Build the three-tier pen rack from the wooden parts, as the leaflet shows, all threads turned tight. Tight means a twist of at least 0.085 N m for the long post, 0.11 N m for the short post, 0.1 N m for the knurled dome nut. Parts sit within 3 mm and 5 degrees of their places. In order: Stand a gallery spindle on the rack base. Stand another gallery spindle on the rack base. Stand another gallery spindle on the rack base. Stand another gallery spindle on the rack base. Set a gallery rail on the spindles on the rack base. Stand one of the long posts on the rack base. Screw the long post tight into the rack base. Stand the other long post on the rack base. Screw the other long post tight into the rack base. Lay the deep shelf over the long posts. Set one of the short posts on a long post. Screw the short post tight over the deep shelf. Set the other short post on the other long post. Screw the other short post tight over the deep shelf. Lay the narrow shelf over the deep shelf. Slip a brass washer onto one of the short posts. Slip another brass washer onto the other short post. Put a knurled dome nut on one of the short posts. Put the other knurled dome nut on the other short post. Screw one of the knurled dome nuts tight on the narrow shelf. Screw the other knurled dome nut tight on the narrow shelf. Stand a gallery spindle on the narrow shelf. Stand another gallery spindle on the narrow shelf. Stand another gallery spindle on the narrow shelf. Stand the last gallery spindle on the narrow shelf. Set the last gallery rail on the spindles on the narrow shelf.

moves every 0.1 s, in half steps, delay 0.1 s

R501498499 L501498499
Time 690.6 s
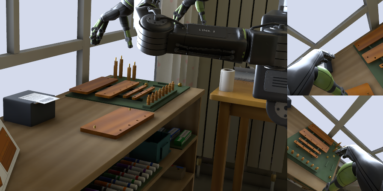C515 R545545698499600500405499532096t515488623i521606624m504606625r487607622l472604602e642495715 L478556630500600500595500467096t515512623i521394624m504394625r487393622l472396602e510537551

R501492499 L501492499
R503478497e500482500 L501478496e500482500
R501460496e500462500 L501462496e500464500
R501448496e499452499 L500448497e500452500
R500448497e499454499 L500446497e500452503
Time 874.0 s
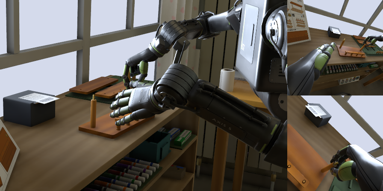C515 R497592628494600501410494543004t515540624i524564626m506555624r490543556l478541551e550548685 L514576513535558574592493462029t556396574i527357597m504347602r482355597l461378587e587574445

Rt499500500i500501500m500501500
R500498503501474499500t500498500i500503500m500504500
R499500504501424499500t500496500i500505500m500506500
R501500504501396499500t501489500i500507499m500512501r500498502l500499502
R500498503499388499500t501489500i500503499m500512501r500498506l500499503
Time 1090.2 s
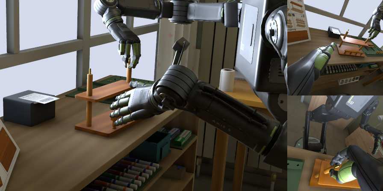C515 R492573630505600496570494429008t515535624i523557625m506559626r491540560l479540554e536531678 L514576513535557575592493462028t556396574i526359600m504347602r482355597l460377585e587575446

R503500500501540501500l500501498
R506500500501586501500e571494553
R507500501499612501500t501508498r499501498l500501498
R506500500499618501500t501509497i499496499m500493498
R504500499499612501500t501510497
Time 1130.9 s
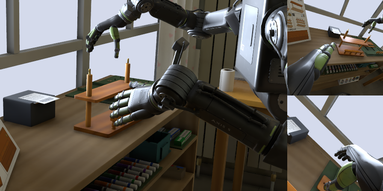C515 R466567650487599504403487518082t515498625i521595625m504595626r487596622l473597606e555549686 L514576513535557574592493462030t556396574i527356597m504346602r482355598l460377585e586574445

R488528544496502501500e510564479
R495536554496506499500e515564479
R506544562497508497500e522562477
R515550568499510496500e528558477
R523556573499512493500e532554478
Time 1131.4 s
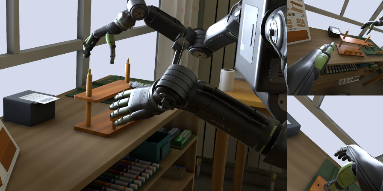C515 R464577664488599501403488523082t515498625i521595625m504595626r487596622l473597606e560566681 L514576513535557574592493462030t556396574i527356597m504346602r482355598l460377585e587574445

R530560572499512493500e534550480
R536558569500512492500e534544483
R540556562500512492500e532536484
R540550556500510492500e531528486
R537542548500508492500e527522487
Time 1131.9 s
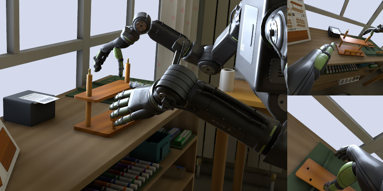C515 R473593682495600500406495534082t515498625i521595625m504595626r487596622l473597606e569577676 L514576513535557574592493462030t556396574i527356597m504346602r482355598l460377585e586574445

R533532538499508493500e521518490
R526524525500506494500e515512493
R514512514e508506497
hold
hold
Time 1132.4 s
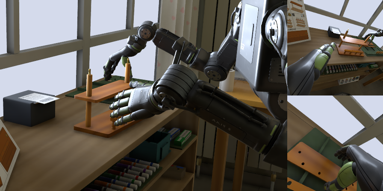C515 R479600690500600500408500538082t515498625i521595625m504595626r487596622l473597606e572579674 L514576513535557574592493462030t556396574i527356597m504346602r482355598l460377585e587574445

hold
R501498499
R501502499
R503516500500502500500
R503532500
R501536499
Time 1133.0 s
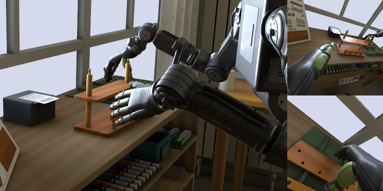C515 R480604690500600500408500539082t515498625i521595625m504595626r487596622l473597606e573581673 L514576513535557574592493462030t556396574i527356597m504346602r482355598l460377585e587574445

R501530499501500501500
R501518499
hold
R500500500
Rt500504500i500496500m500495500r500496500l500489503
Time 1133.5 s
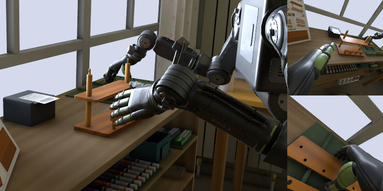C515 R480609690499600501408499539082t515498625i521595625m504595626r487596622l473597606e575582672 L514576513535557574592493462030t556396574i527356597m504346602r482355598l460377585e587574445

Rl500487503
Rt500504500i500496500r500496500l500488502
Rt500504500i500496500m500495500r500496500l500493501
Rt500504500i500495500m500495500r500496500l500494500
Rt500504500m500495500r500496500l500495500
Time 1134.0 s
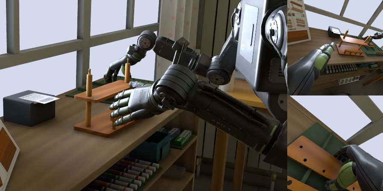C515 R480609690499600500408499539067t515505625i521588625m504587626r487589622l473580609e575582672 L514576513535557574592493462030t556396574i527356597m504346602r482355598l460377585e587574445

Rt500504500i500495500m500495500r500495500l500496500
Rt500504500i500495500m500499500r500495500l500495500
Rt500499500r500495500l500495500
Rt500502500i500499500m500499500r500494500l500505500
Rt500511500i500496500m500496499r500499500
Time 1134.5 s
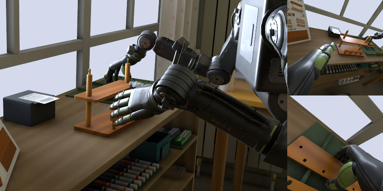C515 R480609690499600500408499539065t515505625i521584625m504585626r487583622l472575609e575582672 L514576513535557574592493462030t556396574i527356597m504346602r482355598l460377585e587574445

Rt501521499i500492500m500494499r500499500
Rt501522498i500490499r500497499
R503494500i500489499m500493499l500499500
R503488500t500520498i500488499
R500480500
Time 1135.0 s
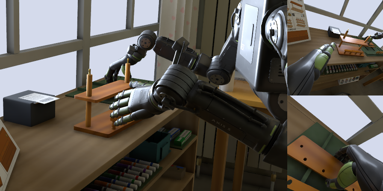C515 R480608690500600500408499539061t516508625i521584625m504584625r487583621l472581609e575582672 L514576513535557574592493462030t556396574i527356597m504346602r482355598l460377585e587574445

R500474500r501496500
R500454500
R501434496
R500416483
R498412465
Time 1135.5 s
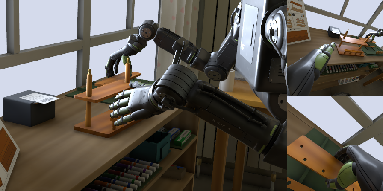C515 R480594689499600501408499539061t516508625i521584625m504584625r488583622l472580609e571578675 L514576513535557574592493462030t556396574i527356597m504346602r482355598l460377585e587574445

R498422439500502500500
R498434419499504499500
R498444408
R496444407500502500500t498521498i500489499
R498444405501502499500
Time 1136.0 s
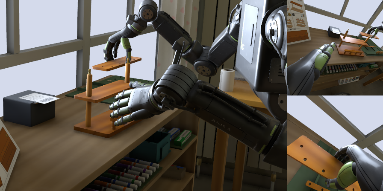C515 R479577668499600501409499541061t516508625i521584625m504584625r488583622l472580609e560575674 L514576513535557574592493462030t556396574i527356597m504346602r482355598l460377585e586574445

R498444405500502500500e436480482
R498444408500502500500e439460496
R498446408499502499500e439444502
R498448405e441426509
R498456402497502500500e445406516
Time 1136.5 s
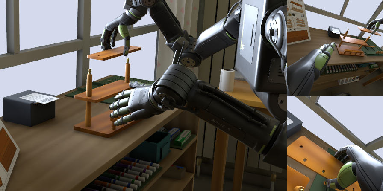C515 R478563643500600501410500543061t515508625i521583625m504584625r488584622l472580609e543563672 L514576513535557574592493462030t556396574i527356597m504346602r482355598l460377585e587574445

R499472401500504500500e446408509
R499488398500504500500e443420489
R499496395497502500500e442432471
R498498397497502500500e442438460
R498502405497502500500e447450454
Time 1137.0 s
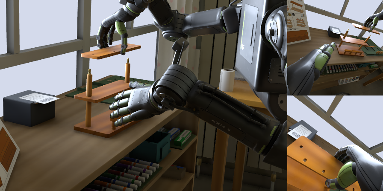C515 R477560615500600501411500545061t515508625i521583625m504584625r488584622l472580609e528542668 L514576513535557574592493462030t556396574i527356597m504346602r482355598l460377585e586574445

R498506419e457464455
R501518450e477476475
R503526480500500500500e493486493
R501518499e500498500
R501504501t500521498r500496500e500496500
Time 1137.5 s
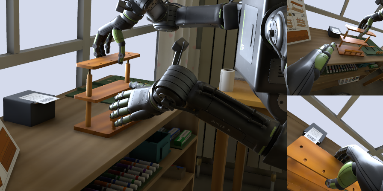C515 R477565603500600501411500546061t515508625i521583625m504584625r488584622l472580609e522536662 L514576513535557574592493462030t556396574i527356597m504346602r482355598l460377585e587574445

Re500498500
hold
hold
hold
Re501486507
R503498503499498501500
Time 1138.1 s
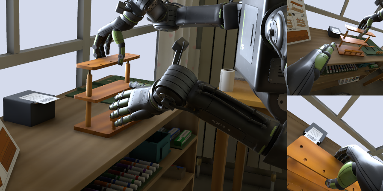C515 R477565603500600500411500546061t515508625i521583625m504584625r487584622l472580609e522535662 L514576513535557574592493462030t556396574i527356597m504346602r482355598l460377585e587575445

Re504486510
R503498503497498500500
Re503482506
L501498501
R501496501
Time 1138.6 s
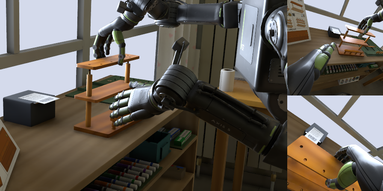C515 R477565603500600499411500545061t515508625i521583625m504584625r487584622l472580609e523532664 L514576513535557574592493462030t556396574i527356597m504346602r482355598l460377585e586575445

hold
hold
hold
hold
R503496503
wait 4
Re501488504
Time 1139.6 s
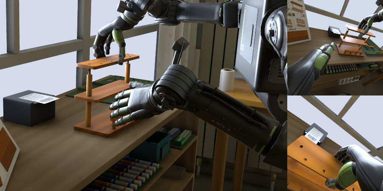C515 R477565603500600499411500545061t515508625i521583625m504584625r487584622l472580609e523532664 L514576513535557574592493462030t556396574i527356597m504346602r482355598l460377585e586575445

R503498503501500499500
R503500503e501484504
Re500484503 Le500506506
hold
R503502503e501486504
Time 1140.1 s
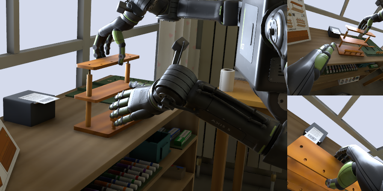C515 R477565603501600500410501545061t515508625i521583625m504584625r487584622l472580609e523528665 L514576513535557574592493462030t556396574i527356597m504346602r482355598l460377585e586575446

Re501482501
R501504501
R501504501t501521498m501494499r500496500
R501504501
hold
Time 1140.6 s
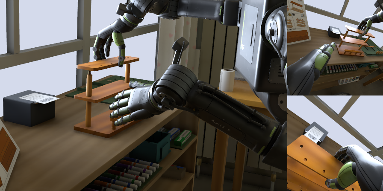C515 R477567604501600500410501545061t515508625i521583625m505584625r487584622l472580609e523526665 L514576513535557574592493462030t556396574i527356597m504346602r482355598l460377585e586575446

hold
hold
R501498501501500501500
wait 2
R501498499501500499500
hold
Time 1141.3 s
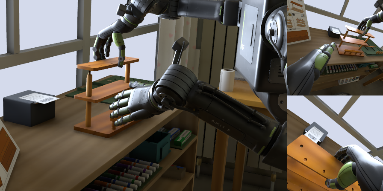C515 R477567604500600500410500544061t515508625i521583625m505584625r487584622l472580609e523526665 L514576513535557574592493462030t556396574i527356597m504346602r482355598l460377585e586575446

R504498499
R506498503
hold
hold
R501498501
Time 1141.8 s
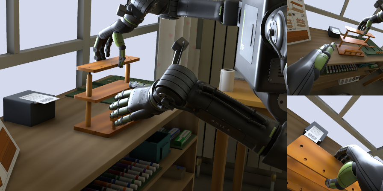C515 R477567603501600501410500544061t516508625i521583625m505584625r487584622l472580609e523526665 L514576513535557574592493462030t556396574i527356597m504346602r482355598l460377585e586575446

hold
hold
R501504501
R501508501
R501510501
R501508501501500501500
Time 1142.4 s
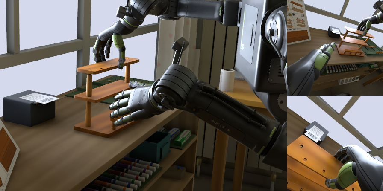C515 R477569603501600501410500544061t516508625i521583625m505584625r487584622l472580609e523527665 L514576513535557574592493462030t556396574i527356597m504346602r482355598l460377585e586575446

R501506501
R501504501t500516499i500492500m500495500r500497500
R501502501t500505500i500497500m500498500r500499500
Rt500499500i500501500m500501500r500501500l500501500
Rt500497500i500503500m500503500r500503500l500504500
Rt500496500i500505500m500505500r500506500l500506500
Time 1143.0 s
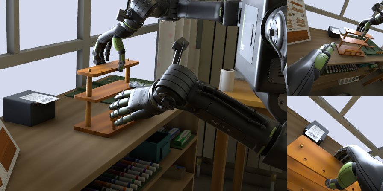C515 R477570603500600502410500544064t516506625i521584625m504585626r487584622l472581609e523528665 L514576513535557574592493462030t556396574i527356597m504346602r482355598l460377585e586575446

Rt500490500i500512500m500511500r500511500l500513498
Rt500492500i500509500m500509500
Rt500496500
Rl500503499
R503494500t500502500l500502499
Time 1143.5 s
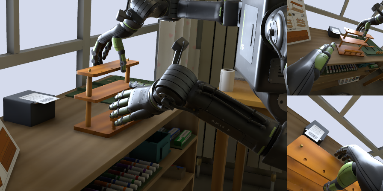C515 R477570603501600502410500544083t515497625i521595625m504595626r487595622l472595607e523528665 L514576513535557574592493462030t556396574i527356597m504346602r482355598l460377585e586575446

R503490500
R501480501
R503474503
R503472503
R501476501
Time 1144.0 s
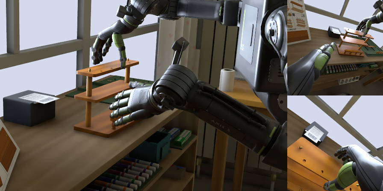C515 R477566603500600502410500544082t516499625i521595625m504595626r487596622l472594607e523526665 L514576513535557574592493462030t556396574i527356597m504346602r482355598l460377585e586575446

R501484501
hold
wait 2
Rm500499500
Rt499497500i498503500m500486498r500493500l500501500
Rt499493499i496507499m500460481r501469492l502482503
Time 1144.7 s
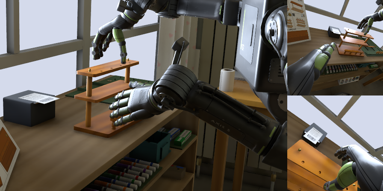C515 R477564603500600502410500544081t516499625i521595625m504595626r487596622l472594607e523525664 L514576513535557574592493462030t556396574i527356597m504346602r482355598l460377585e586575446

Rt500491499i495509499m501453463r502450470l506454492
Rt500492498i496507498m502467456r502456452l507445466
Rm502486471r502476454l504465451
Rl502489463
Rt500499500m500498493l500501483
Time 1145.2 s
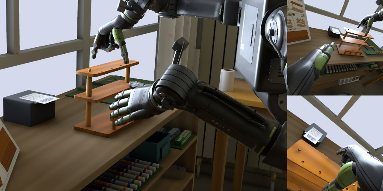C515 R477564604500600502410500544072t515488623i515605623m506545580r490541572l479537569e523525664 L514576513535557574592493462030t556396574i527356597m504346602r482355598l460377585e586575446

Rl501500497
Rt500509502i500492502r500500499l500501497
R502490516t500517501i500481497r500500499
R499480535t500514501i500482496
R498482565t500510497i500486488
